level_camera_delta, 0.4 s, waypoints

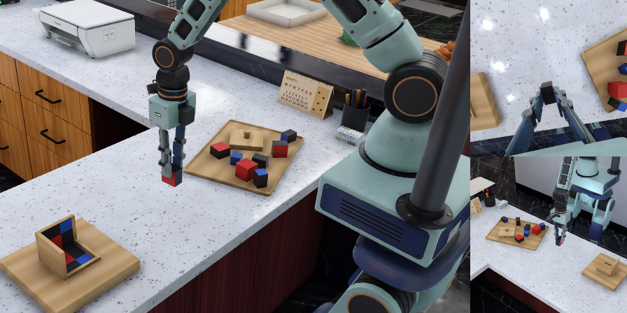R -101 678 1067, 0 100 1, 58 -1 82, 27. Base. Camera 793, 4 52 86, 100 -7 0

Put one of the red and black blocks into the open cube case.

R442469417500446499491 B500500500
